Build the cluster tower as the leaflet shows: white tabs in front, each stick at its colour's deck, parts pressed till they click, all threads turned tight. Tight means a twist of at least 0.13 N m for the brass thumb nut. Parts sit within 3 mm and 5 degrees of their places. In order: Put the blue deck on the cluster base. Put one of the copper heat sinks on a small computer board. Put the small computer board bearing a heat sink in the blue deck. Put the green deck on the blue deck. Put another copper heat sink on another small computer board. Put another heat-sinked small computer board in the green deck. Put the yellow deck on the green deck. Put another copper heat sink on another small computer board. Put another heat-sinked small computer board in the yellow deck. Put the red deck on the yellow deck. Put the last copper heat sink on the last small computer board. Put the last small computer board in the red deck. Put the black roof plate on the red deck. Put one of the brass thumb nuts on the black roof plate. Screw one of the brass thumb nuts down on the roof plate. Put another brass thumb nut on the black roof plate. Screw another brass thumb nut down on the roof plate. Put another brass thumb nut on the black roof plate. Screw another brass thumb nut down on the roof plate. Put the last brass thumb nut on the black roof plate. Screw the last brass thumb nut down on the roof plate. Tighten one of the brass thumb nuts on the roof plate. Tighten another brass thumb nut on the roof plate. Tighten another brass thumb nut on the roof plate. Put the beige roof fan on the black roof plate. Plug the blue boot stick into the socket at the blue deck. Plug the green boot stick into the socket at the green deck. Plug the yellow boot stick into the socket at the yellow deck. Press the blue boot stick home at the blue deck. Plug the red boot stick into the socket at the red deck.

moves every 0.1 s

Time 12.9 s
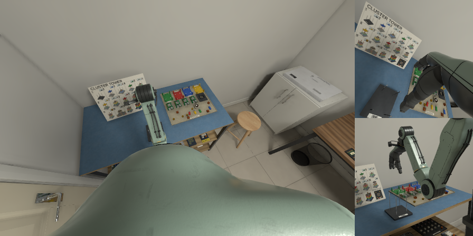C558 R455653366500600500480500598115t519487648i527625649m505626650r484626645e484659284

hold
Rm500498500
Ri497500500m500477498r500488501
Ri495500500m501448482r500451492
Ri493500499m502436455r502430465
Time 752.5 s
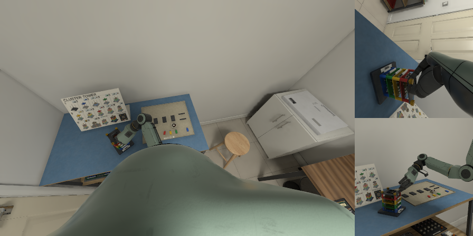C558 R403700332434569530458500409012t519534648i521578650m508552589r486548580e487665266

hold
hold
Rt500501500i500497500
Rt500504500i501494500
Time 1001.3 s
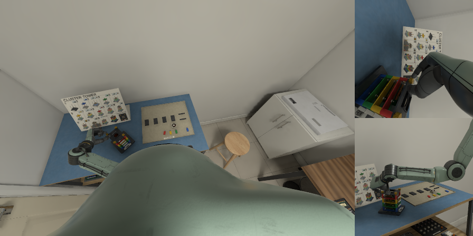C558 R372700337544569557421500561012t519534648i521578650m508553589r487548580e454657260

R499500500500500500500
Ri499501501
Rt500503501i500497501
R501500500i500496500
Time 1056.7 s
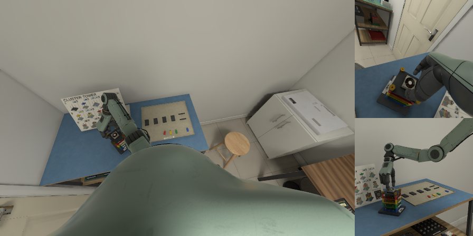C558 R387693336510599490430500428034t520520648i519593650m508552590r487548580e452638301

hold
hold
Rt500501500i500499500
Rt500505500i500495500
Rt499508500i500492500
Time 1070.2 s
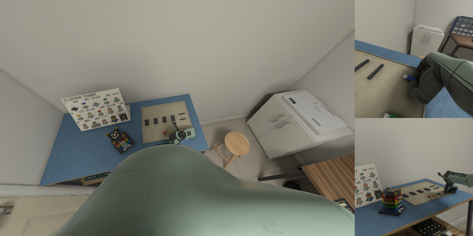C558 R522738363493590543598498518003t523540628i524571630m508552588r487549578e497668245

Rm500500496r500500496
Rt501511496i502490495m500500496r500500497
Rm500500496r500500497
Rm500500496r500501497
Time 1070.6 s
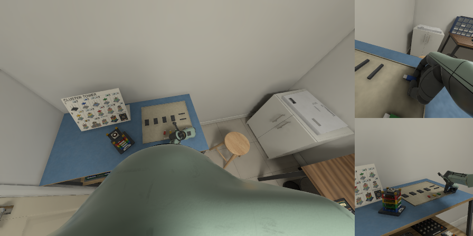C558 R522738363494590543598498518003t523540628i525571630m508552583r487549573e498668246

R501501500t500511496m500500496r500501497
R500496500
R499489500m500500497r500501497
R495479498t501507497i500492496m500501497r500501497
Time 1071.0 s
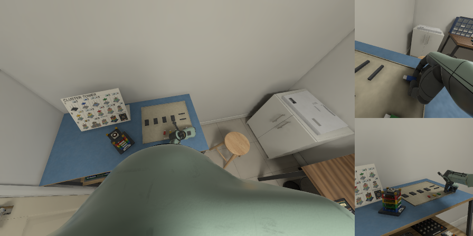C558 R522736362494590543598498518002t522541628i525572631m508552578r487550570e497668244

R488474495500498500500t501504499i500495498
R473479489500496501500t501504498i500495497m500501498r500501498
R458487484500494501500t501506497i501494496
R451493481500493500500t501507497i501492496
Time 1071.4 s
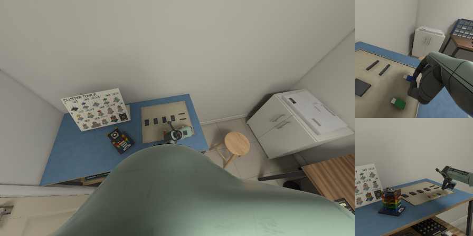C558 R511727358491590543597499523003t522540628i524572630m508554575r487551567e498667238

R449496481500493500500t501508497i502491496
R448498481500492501500t501510496i502490495
R448499480500492501500t501511495i502489494
R449499480500492501500
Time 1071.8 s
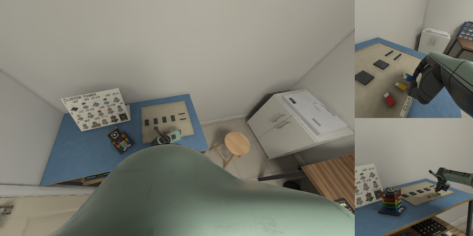C558 R488726349488590542594497533003t522541628i524571631m508554575r487551567e503667233

R449500480499492501500t501512495i502488494
R449501480499492501500
R448501481499492502500
R448501481499492502500
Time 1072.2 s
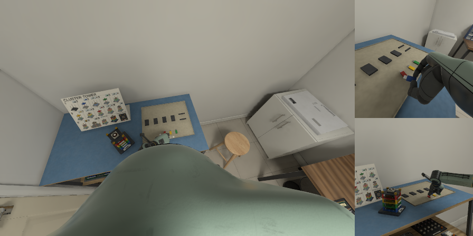C558 R466725340483590541590498543003t522541628i524572631m508554575r487551567e505667236

R448501480500492501500
R448501480500492501500
R449501480499493501500
R449502481499493501500
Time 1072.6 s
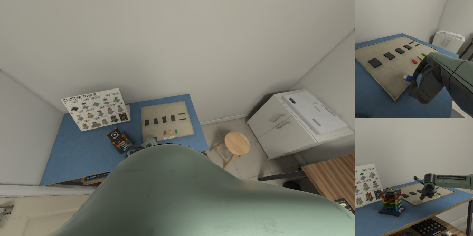C558 R446726333479589540586497551003t522541628i524572631m508554575r487551567e502668242

R448503481499492501500
R448504480499492501500
R449506480499492501500
R450510481499492501500
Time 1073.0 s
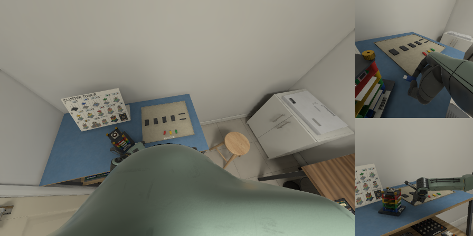C558 R421727323474589537579498561003t522541628i524572631m508554575r487551567e492668247

R452513483499493501500
R460512490499494501500
R471509498499496500500
R485505501
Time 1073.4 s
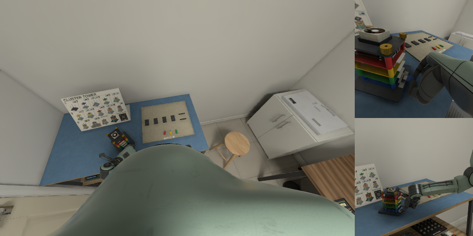C558 R404732318471589535574498567003t522541628i524572631m508554575r487551567e481666250

hold
Rt502510496i502490495
R501500500t502506498i501493497m500501500
Rt502505498i501494497
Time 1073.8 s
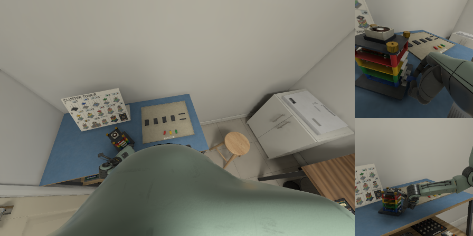C558 R403733318471589534574498568003t522541628i524572631m508554575r487551567e479666250

hold
hold
hold
hold
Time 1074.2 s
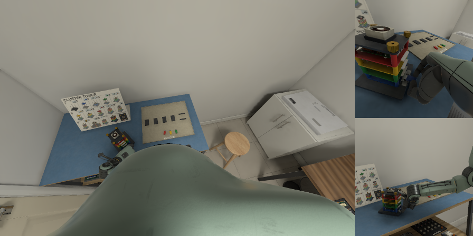C558 R403733318471589534574498568004t523540629i524572631m508555575r487551567e480666250

R497499504500498501500
R494499507500496501500
R495499507500497501500
R496500505
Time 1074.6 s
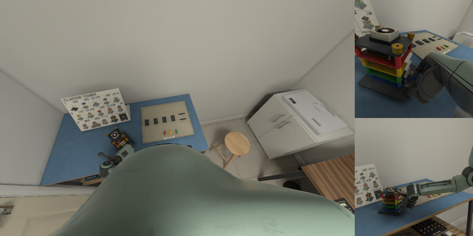C558 R401733320469589533571499570004t523540629i524572631m508555575r487551567e479666251

R496500503
R497500502
R498500502
Rt500506498i501493497
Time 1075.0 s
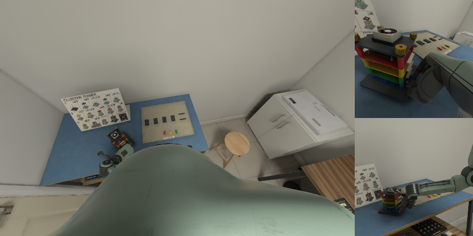C558 R400733321469589533571499570004t523541628i524572631m508555575r487551567e478666251

Rt501508497i502492496
Rt501509496i502491495
Rt502510496i502490495
Rt502511495i502489494
Ri502488494
hold
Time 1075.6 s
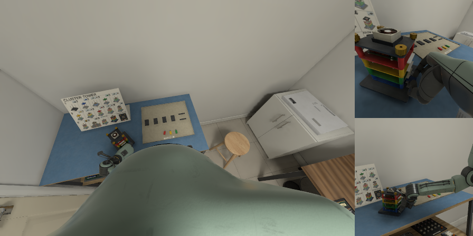C558 R400733321468589533571499570003t522541628i524571631m508555575r487551567e478666251

hold
R498499502
R497499502t501509496i501491495
R497500502t501503499i501497499
R497500502t501500500i501500500
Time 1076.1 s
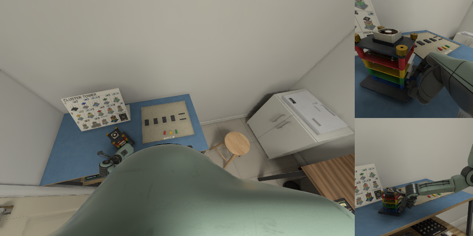C558 R399733322469589533571499570003t522541628i524572631m508555575r487551567e478666252

Rt500499500i500501500
Rt501498500
Rt500498500i499501500
Rt500496500i500503500
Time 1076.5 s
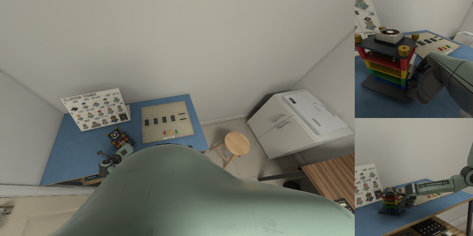C558 R399733322468589533571499570006t522539628i524573631m508555575r487551567e477665252

Rt500498500i500504500
Rm500500501r500499501
Rm500499506r500498506
R501500498i500500499m500499507
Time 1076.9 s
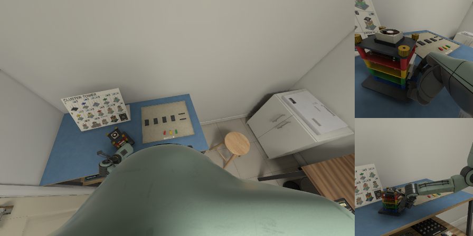C558 R399733322468589533571499570010t522537628i524577631m508554577r487550569e477665252

R506501492m500500507r500499507
R509501486500499501500m500500507r500499507
R503503484500498501500m500499506r500499506
R496504485501497501500m500499505
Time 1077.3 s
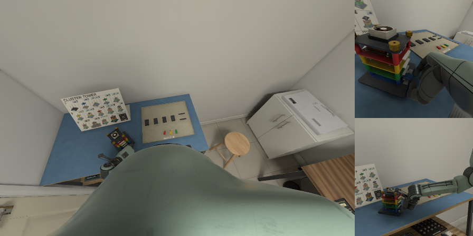C558 R401733317467589532570500571009t522537628i524577630m508553587r487548578e481666250

R492503493
R493501501500499501500
R495499504
R496499504
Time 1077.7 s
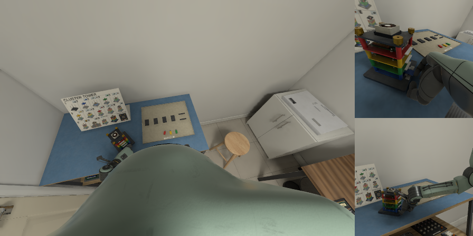C558 R399734316466588532569500573009t522537628i524576630m508552589r487548579e481666250

R495498505i500500501
R494499506
R495500505
hold
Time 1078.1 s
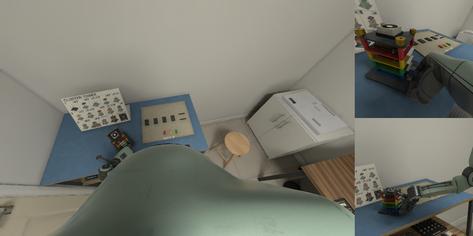C558 R397734317466588532569500573008t522537628i524575630m508552589r487548579e479666250

hold
R503499497
R508499492i500501502
R508500493
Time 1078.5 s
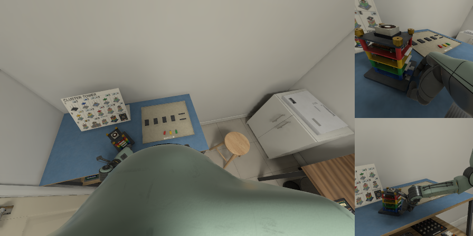C558 R399734315465588532569500573009t522537628i524576631m508553589r487548579e482666249

Ri500500499
Ri500500499
hold
hold
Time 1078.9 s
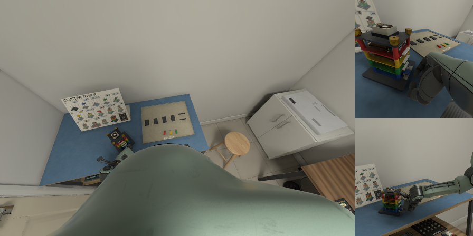C558 R400734314465588532568500573009t522537628i524576631m508553589r487548579e482667249

hold
hold
R512494500500502500500i500499500
R525489502500503500500t500501499i500498499m500500499
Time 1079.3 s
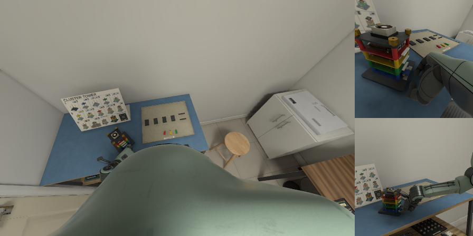C558 R400733314465588532569500573009t522537628i524576631m508553589r487548579e484667248

R537487510500506500500t500501500i500499500m500500501
R545488519499508499500t500501500i500498500m500500499
R548488522499509499500t500503499i500497499m500500497r500501498
R548489522500509499500t500500501i499500500m500500501r500500501
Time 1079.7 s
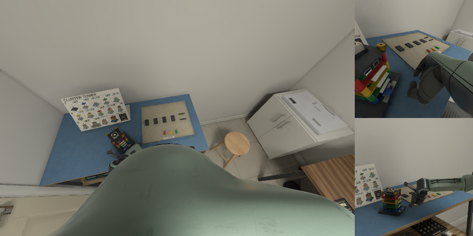C558 R420727321470589534576501565006t523538628i524574630m508553588r487549579e495668246

R548490522501509499500t500499501i500501501m500500502r500500501
R548491522501510499500i500502501m500500502
R548493523501510499500
R548496523501510499500
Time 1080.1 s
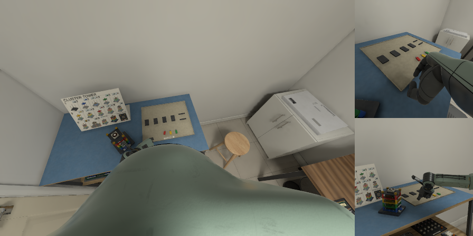C558 R442723331475589538584501554007t522538629i524575631m508552590r487549580e503668241

R549499523500510499500
R549501523500510499500
R548503523501510499500
R548506523501510498500
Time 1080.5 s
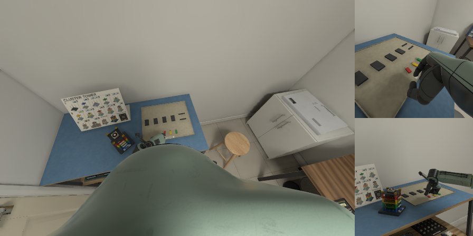C558 R463723341481589540591501541007t522537629i524575631m508552590r487549580e504667237

R549509523500510498500
R548510523500510499500
R548511522501509499500
R546511522501509498500
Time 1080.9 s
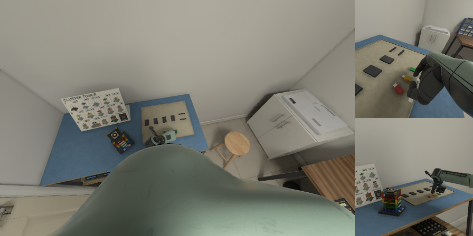C558 R485728351487590542596501528007t522537629i524575631m508552590r487549580e501667238

R539509519501508498500
R530507515500507498500
R517504508
hold
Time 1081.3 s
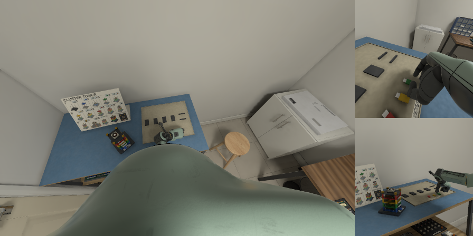C558 R498731357492590543598499520007t522537629i524575631m508552590r487549580e498668242

hold
hold
hold
hold
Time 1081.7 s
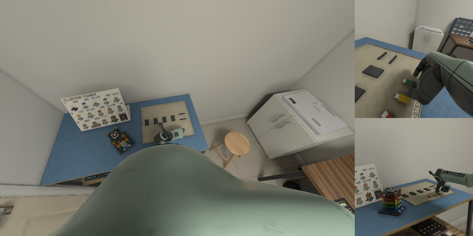C558 R498731357493590543598499519007t522537629i524575631m508552590r487549580e498668242

hold
R500508501
R500515502501501500500
R500514501
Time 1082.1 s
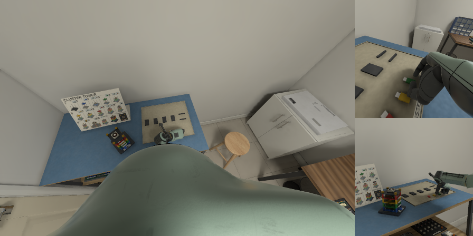C558 R498734358493590543598498519007t522537629i524575631m508552590r487549580e498668243

R499510501
R500509501
R500509500
R500507499
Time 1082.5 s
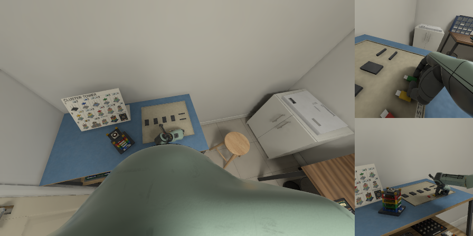C558 R498737358493589544598499519007t523538628i524575631m508552590r487549580e498668244

Rt499504500i500496500
Rt498505501i500495500
Ri500495500
Rt498500500
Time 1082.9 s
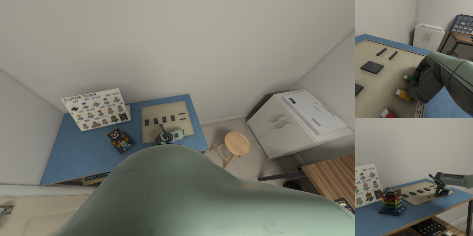C558 R498737358492589544598500519003t524540629i524572632m508552590r487549580e498668244

Rt499503498i501496498m500500499r500500499
Rm500500497r500500497
Rt499505498i501496498m500500497
Rm500500497r500500497
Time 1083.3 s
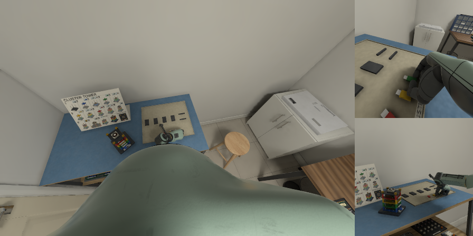C558 R498738358492589544598500519003t524540628i524571631m508552586r487549577e498668244

Rm500500497
Ri500496498r500501498
Rt499506498i500495498m500500498r500501498
R501502500
R500496500t499507497i501494497m500500498r500500498
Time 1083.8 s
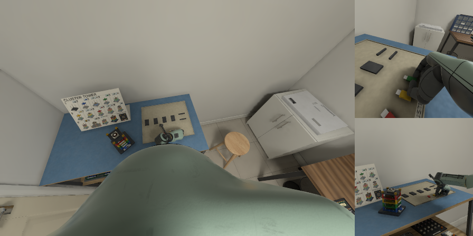C558 R498737358492590544598500519003t524540629i524571631m508552584r487550574e498668244

R498487501t499508497i501493497m500500497r500500498
R497478500t501509497i502492496r500501498
R487475494500498500500t501508497i501493496m500500497r500501497
R470478486500495500500t501507497m500500497r500501497
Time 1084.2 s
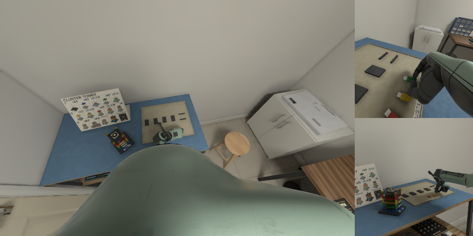C558 R495729357492590543598499520002t523540629i524571631m508553580r487550571e498668242

R457485481500492500500t501508497i501492496m500501497r500501497
R452491479500491501500t502509496i502491495m500501497
R450495478500491501500t502510495i502490495m500501498r500501498
R449498477500490501500t501512494i502489494
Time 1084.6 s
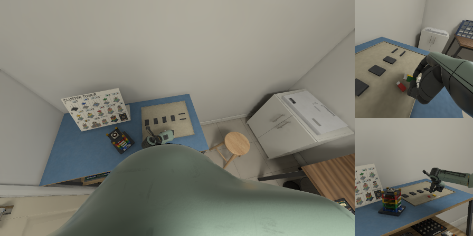C558 R475724348487589543595498531003t523540629i524571631m508554576r487552568e501667239

R449499477500490501500t501513494i502488494
R449499478500490501500
R449500478499490501500
R449501477499490502500
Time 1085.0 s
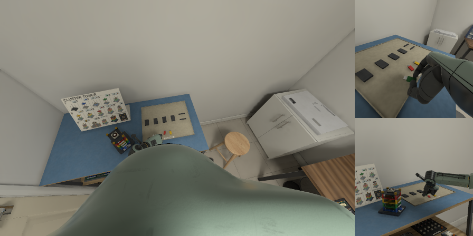C558 R453724338482589542590498544003t523541629i524571632m508554576r487552567e502668241

R449501477499490502500
R449501478499490501500
R449501478499490501500
R449501477499490501500
